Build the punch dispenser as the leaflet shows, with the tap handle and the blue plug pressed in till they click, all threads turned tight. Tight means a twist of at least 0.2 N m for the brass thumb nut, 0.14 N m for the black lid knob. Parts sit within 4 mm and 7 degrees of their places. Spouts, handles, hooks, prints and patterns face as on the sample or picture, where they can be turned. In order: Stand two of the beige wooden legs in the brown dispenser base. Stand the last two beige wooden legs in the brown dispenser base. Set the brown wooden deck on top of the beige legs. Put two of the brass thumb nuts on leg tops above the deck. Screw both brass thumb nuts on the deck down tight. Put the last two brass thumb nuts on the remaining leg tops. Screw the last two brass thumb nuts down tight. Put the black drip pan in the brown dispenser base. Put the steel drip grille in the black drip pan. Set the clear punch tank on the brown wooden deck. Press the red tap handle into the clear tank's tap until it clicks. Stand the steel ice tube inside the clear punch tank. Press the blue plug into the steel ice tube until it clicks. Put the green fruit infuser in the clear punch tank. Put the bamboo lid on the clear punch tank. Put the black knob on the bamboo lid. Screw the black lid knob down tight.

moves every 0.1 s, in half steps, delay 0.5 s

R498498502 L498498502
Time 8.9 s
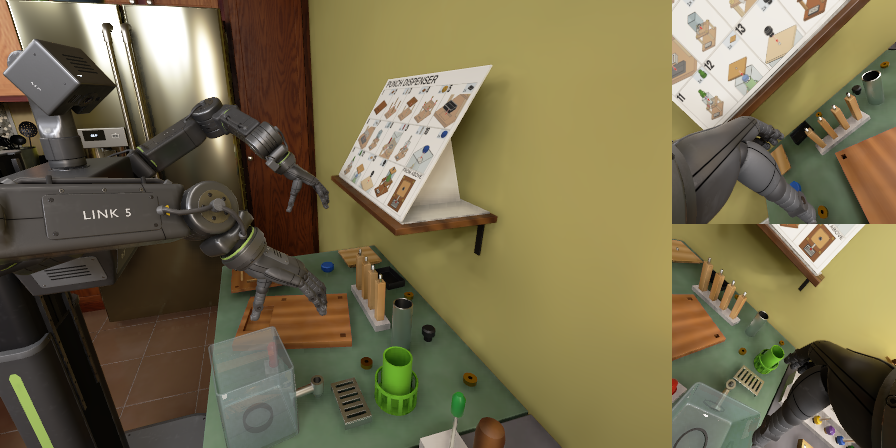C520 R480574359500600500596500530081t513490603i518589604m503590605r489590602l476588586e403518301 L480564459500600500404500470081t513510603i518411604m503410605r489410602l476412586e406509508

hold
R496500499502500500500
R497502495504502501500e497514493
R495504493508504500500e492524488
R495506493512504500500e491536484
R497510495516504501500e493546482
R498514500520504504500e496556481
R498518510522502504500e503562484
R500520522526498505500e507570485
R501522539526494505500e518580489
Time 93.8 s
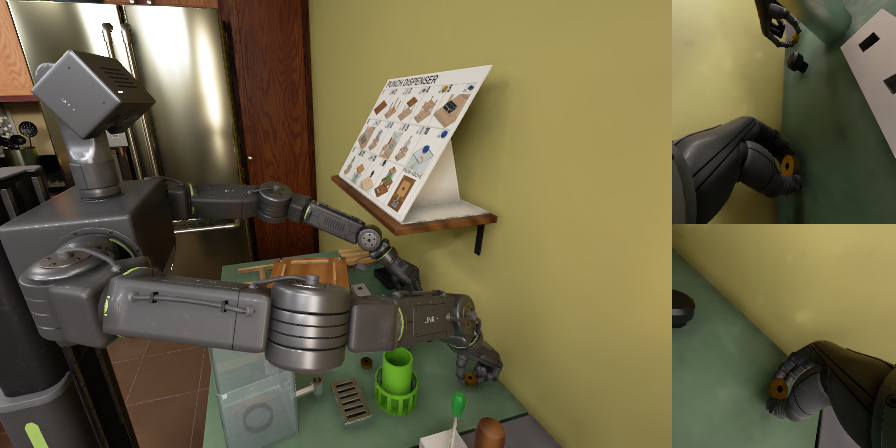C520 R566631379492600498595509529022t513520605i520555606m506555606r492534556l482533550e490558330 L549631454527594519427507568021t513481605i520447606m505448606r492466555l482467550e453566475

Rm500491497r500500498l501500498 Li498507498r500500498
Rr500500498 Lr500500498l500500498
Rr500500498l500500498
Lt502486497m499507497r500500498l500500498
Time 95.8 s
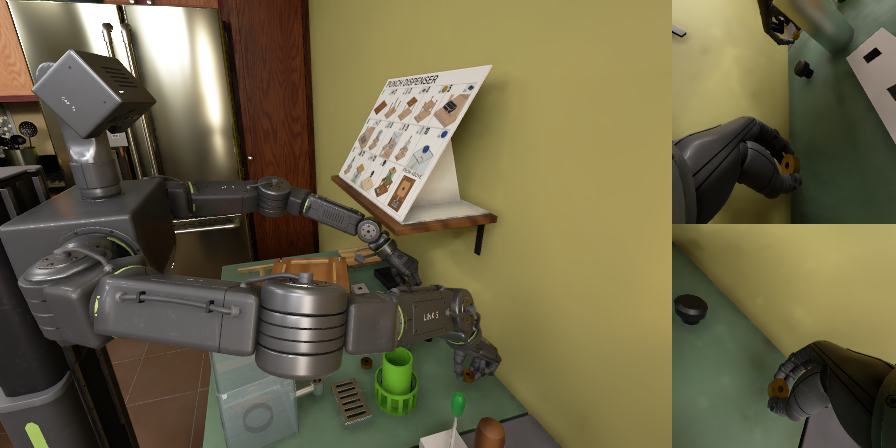C520 R562624375492600497592509537019t512522604i520553605m505554606r492534548l482534544e489554324 L548624456528594518431507572019t513479604i520447605m505449605r492465547l482465543e452562478

R445442459502468502500 L374496531500528500500e411490591
R464464475500480502500 L366496521500520502500t500484496r500499499e402486587
L365494513500514502500e400482577
R493494495500496502500 L364494509500510502500e397480568
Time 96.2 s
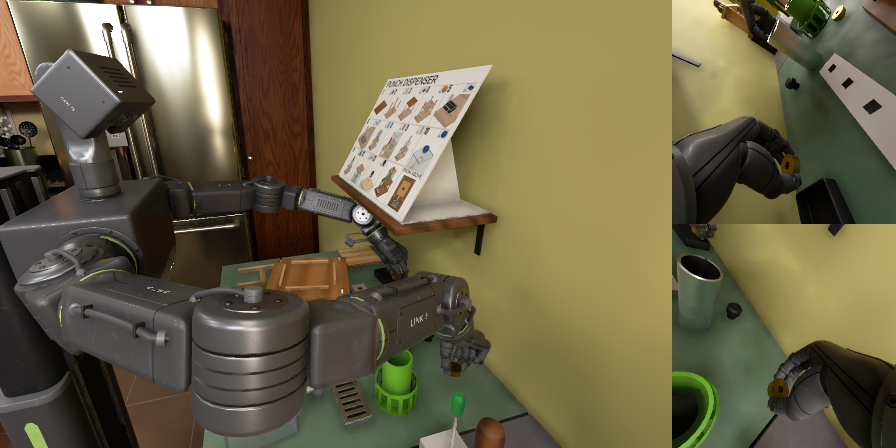C520 R549609364493600495580508559019t512522604i520553605m505554606r492535548l482535543e481546305 L540620464531594511449507586019t513479604i520447605m505449605r492465547l482465543e446563487

L365492505500508502500
L365492505497508504500
L369494504497508504500
L389502503
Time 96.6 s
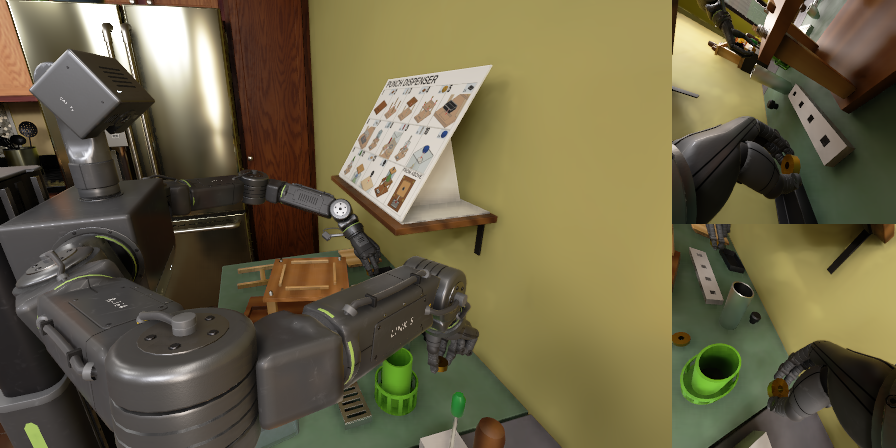C520 R541600358494600494569509572019t512522604i520554605m505554606r492535547l482535543e474545294 L520619469533594506463507593019t513479604i520447605m505449605r492464547l482465543e431561502

L414510500500506502500
L447510498
hold
hold
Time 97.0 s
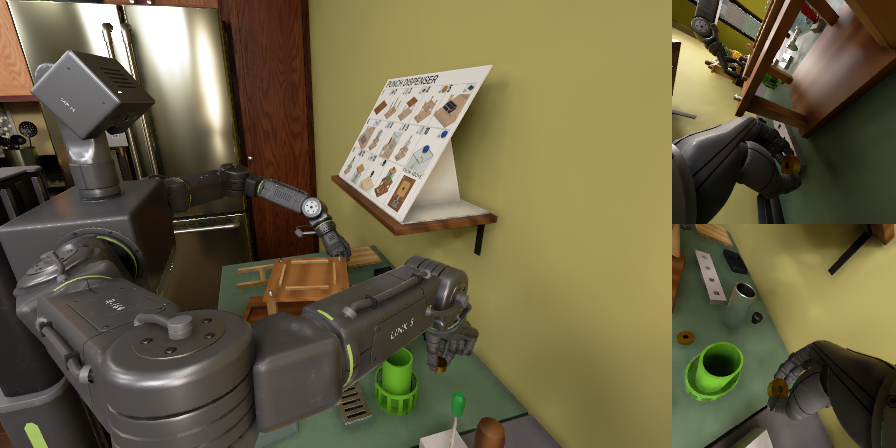C520 R541600357493600494568509573019t512522604i520554605m505554606r492535547l482535543e473545293 L498618470533594504468507594019t513479604i520447605m505449605r492464547l482465543e413558513

R498498500 L496500499
hold
hold
hold
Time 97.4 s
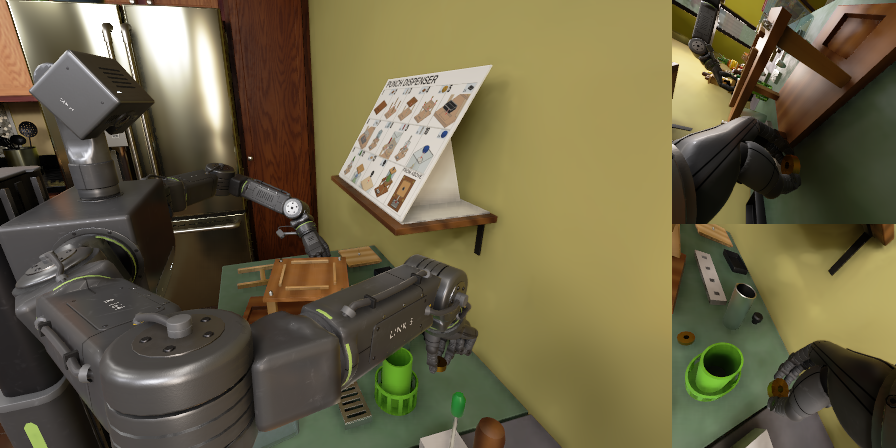C520 R541600358493600494568509573019t512522604i520554605m505554606r492535547l482535543e473545294 L485619471533594503471507595019t513479604i520447605m505449605r492464547l482465543e400558518

hold
L500500500
hold
hold
L498500500
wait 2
R498496500 L498496500e506490499
